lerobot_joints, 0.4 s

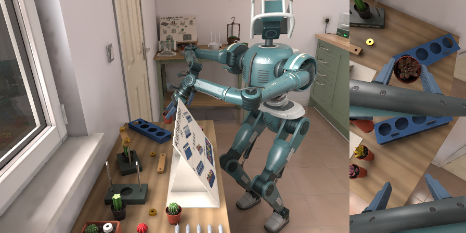R joints 97 74 -99 137 65 -72 -120, 408 -251 892, 48 6 -88, 13 -99 0, 75. L joints 78 -4 -76 71 -135 72 48, 585 -143 902, 57 -28 -77, -44 -90 0, 54. Torso joints 304. Base. Camera 1224 983 1475, -47 -78 -41, -84 54 -6
{"right_j1.pos": 96.8, "right_j2.pos": 73.9, "right_j3.pos": -98.6, "right_j4.pos": 136.9, "right_j5.pos": 65.0, "right_j6.pos": -71.5, "right_j7.pos": -120.1, "right_grip.pos": 68, "left_j1.pos": 78.0, "left_j2.pos": -3.6, "left_j3.pos": -76.4, "left_j4.pos": 70.5, "left_j5.pos": -134.9, "left_j6.pos": 71.6, "left_j7.pos": 47.9, "left_grip.pos": 49, "t1.pos": 304.4, "forward.pos": 0.0, "left.pos": 0.0, "turn_left.pos": 0.0}

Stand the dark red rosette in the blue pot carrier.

{"right_j1.pos": 96.8, "right_j2.pos": 73.9, "right_j3.pos": -98.6, "right_j4.pos": 137.0, "right_j5.pos": 65.0, "right_j6.pos": -71.5, "right_j7.pos": -120.1, "right_grip.pos": 68, "left_j1.pos": 76.8, "left_j2.pos": -11.6, "left_j3.pos": -76.9, "left_j4.pos": 50.6, "left_j5.pos": -134.0, "left_j6.pos": 61.0, "left_j7.pos": 39.4, "left_grip.pos": 47, "t1.pos": 304.4, "forward.pos": 0.0, "left.pos": 0.0, "turn_left.pos": 0.0}
